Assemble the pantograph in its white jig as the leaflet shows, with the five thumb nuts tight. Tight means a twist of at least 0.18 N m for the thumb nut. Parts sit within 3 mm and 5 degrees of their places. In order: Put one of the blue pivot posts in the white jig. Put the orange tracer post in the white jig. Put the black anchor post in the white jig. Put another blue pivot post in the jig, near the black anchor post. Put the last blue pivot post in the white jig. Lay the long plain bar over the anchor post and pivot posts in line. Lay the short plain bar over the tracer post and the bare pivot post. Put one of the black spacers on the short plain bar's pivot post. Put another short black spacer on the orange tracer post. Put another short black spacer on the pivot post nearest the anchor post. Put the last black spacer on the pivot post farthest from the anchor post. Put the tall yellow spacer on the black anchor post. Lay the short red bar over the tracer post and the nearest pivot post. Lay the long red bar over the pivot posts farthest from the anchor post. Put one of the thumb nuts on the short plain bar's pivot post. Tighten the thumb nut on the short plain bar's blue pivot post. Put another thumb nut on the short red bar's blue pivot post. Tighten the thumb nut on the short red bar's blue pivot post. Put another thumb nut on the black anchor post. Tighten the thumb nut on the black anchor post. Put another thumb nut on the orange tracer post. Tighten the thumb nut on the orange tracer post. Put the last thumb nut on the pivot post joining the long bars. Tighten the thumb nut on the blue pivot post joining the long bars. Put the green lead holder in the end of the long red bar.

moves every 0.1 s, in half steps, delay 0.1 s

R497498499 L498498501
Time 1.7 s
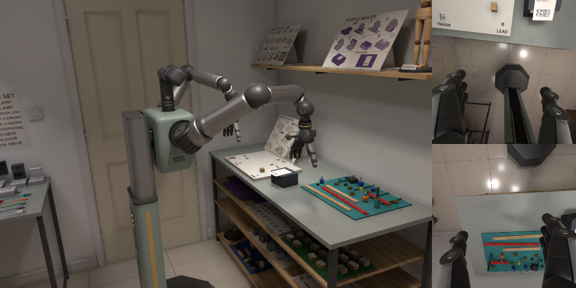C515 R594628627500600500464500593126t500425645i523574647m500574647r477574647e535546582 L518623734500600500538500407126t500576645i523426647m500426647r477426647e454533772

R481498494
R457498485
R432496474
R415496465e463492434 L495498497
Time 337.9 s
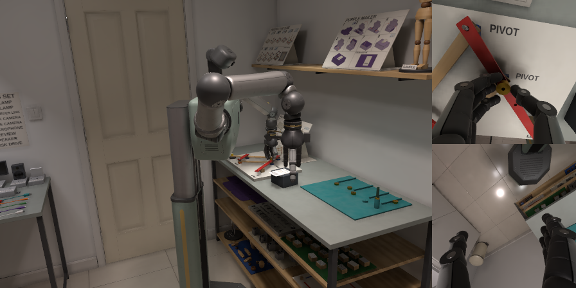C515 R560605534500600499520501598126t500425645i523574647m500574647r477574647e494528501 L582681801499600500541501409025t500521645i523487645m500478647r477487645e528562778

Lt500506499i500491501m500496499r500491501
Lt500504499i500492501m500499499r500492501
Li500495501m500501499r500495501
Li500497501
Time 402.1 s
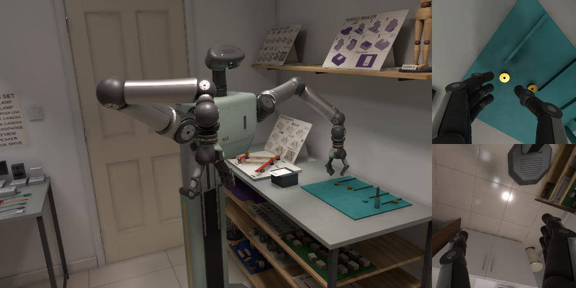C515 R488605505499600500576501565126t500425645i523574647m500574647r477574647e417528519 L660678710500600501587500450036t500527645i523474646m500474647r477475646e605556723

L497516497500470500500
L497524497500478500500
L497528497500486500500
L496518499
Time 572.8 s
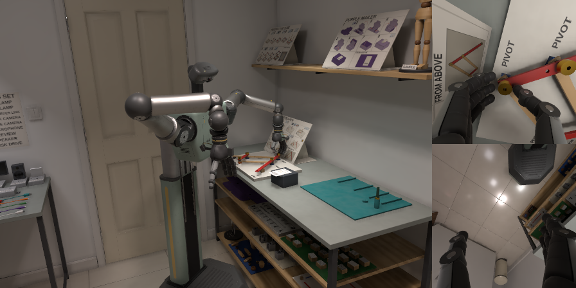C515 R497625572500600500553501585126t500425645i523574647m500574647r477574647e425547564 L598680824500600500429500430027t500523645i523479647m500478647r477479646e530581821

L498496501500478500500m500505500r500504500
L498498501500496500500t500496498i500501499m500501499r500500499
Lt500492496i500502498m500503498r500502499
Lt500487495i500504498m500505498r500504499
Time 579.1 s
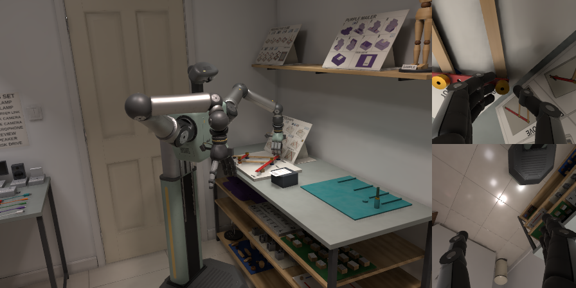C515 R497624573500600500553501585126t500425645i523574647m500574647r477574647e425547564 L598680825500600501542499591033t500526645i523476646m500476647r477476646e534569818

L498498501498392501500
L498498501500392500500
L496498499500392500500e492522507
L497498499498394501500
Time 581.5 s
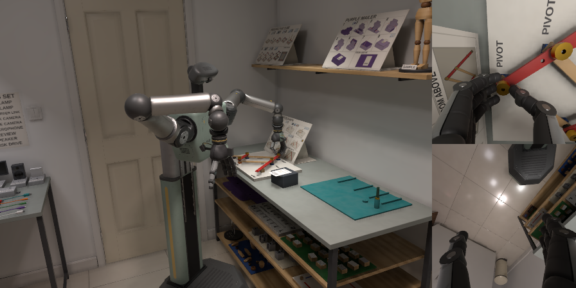C515 R497625572500600500553501585126t500425645i523574647m500574647r477574647e425547564 L597680824500600501402500480020t500517644i523486645m500480647r477487645e530579821

L501496502499612498500
L501496502502612499500i500501500m500510497r500501500e508490497
L501498502502610499500
L503498501499608498500t500490497r500501500
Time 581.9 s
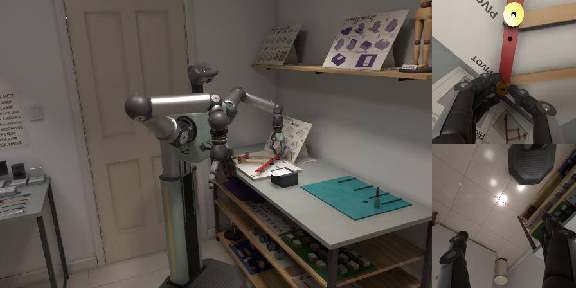C515 R497624572500600499553501585126t500425645i523574647m500574647r477574647e425547564 L597680825500600501424499565020t500517644i523488645m500480647r477488645e531575820

L502498499499612498500
L500498500499612498500
L500498500502608499500t500491497
L499498498502608499500t500493498i500499501m500508498r500499501
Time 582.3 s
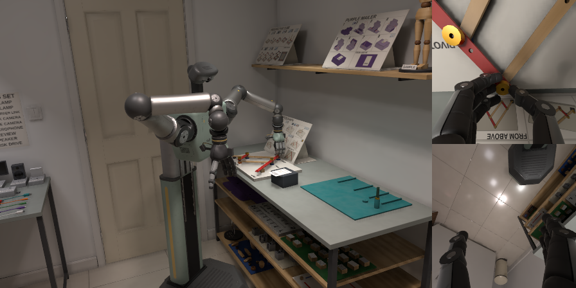C515 R497625572500600499553501585126t500425645i523574647m500574647r477574647e425547564 L598680825500600500486500599019t500517644i523488645m500480647r477488645e533572819

L499498498500610500500t500494498e508486493
L499498498499608498500t500495498m500508498r500498500
L499498498499608498500t500496499i500499500m500507498r500499500
L497498499502610499500t500497499i500498500r500498500
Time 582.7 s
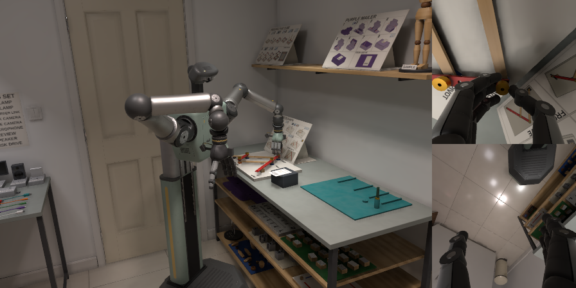C515 R497625572500600500553501585126t500425645i523574647m500574647r477574647e425547564 L598680825500600500561500579020t500517644i523487645m500480647r477487645e535568817

L497498499502608499500
L497498499499608498500t500497499m500508497e508484491
L497498499499608498500
L497498499499608498500t500495498m500509497
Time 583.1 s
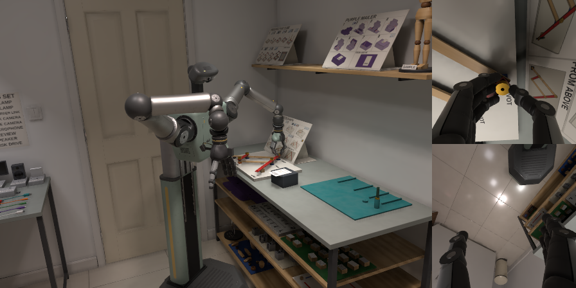C515 R497625572500600500553501585126t500425645i523574647m500574647r477574647e425547564 L598680824500600500600500509020t500517645i523485645m500480647r477486645e537564815

L496498499500608500500t500494498i500501500r500501500
L496498499502610499500t500493498
L496498499501608497500i500502500e511482488
L496498499499608498500m500509498r500501500
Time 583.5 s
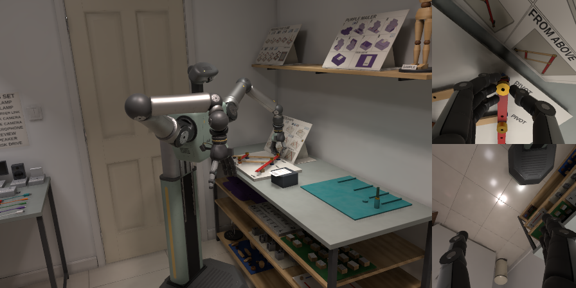C515 R497625572500600499553501585126t500425645i523574647m500574647r477574647e425547564 L598680824500600501568501427020t500518645i523486645m500480646r477486645e541558811

L496498501500606500500
L496498501500602500500t500495498m500507498
L496498501499564498500t500498499m500502499
L498498501499524498500t500500499i500499500m500499500r500499500
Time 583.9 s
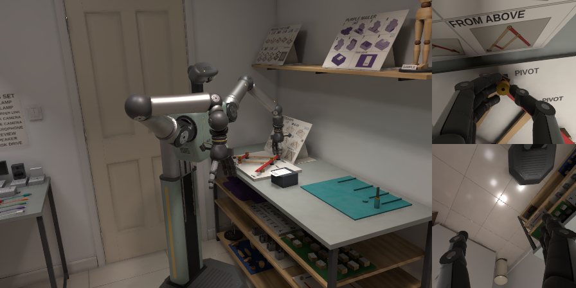C515 R497625572500600499553501585126t500425645i523574647m500574647r477574647e425547564 L598680824500600501506501400020t500518645i523487645m500481647r477487645e544555808

Lt500501500i500498500
Lm500499500r500498500
L498498501500498500500t500501500i500498500m500498500r500498500
Lt500503500i500496500m500496500r500496500
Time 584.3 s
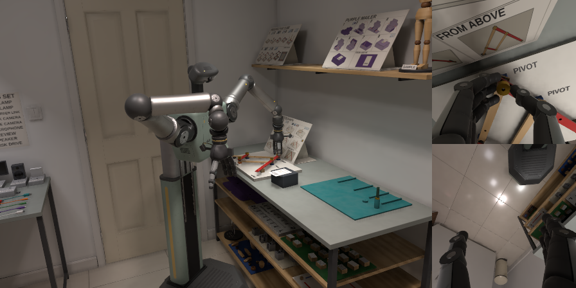C515 R497624572500600499553501585126t500425645i523574647m500574647r477574647e425547564 L598680824500600500496500400023t500520645i523486645m500479647r477486645e544554808

Lt500507500i500492501m500494500r500493501
Lt500507500m500496500r500493501
Lt500504500i500494501m500499500r500494501
Lm500501500
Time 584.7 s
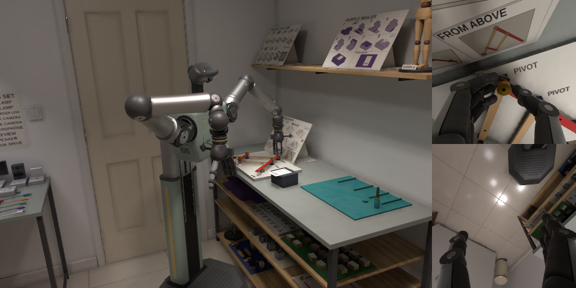C515 R497624572500600500553501585126t500425645i523574647m500574647r477574647e425547564 L598680824500600500496500400033t500524645i523480646m500475647r477480646e544555808

Lm500502500
hold
Li500499500r500499500
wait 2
L497498499500456500500
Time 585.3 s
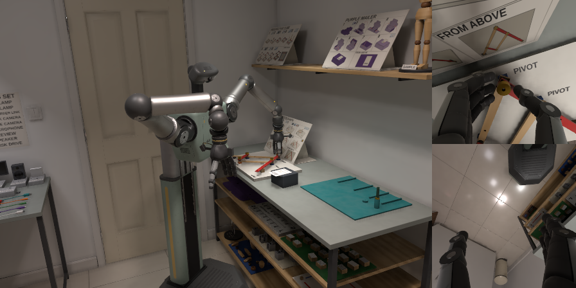C515 R497624572500600500553501585126t500425645i523574647m500574647r477574647e425547564 L598680824500600500496500400033t500526645i523476647m500476647r477477646e544555808

L497498499500412500500e483520518
L498498501500396500500
L498498501500394500500
L498498501501392502500
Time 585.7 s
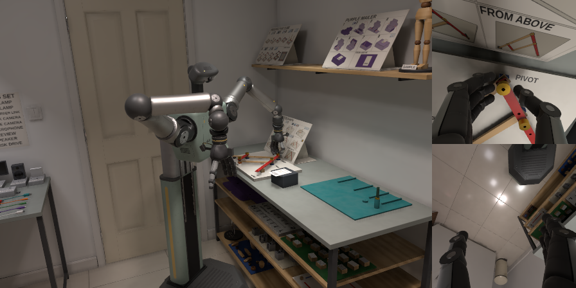C515 R497624573500600500553501585126t500425645i523574647m500574647r477574647e425547564 L598680824500600500563500423033t500526645i523476647m500476647r477476646e540558811

L500498500501394502500
L500498500500394500500
L498498501500394500500e484524516
L498498501500394500500
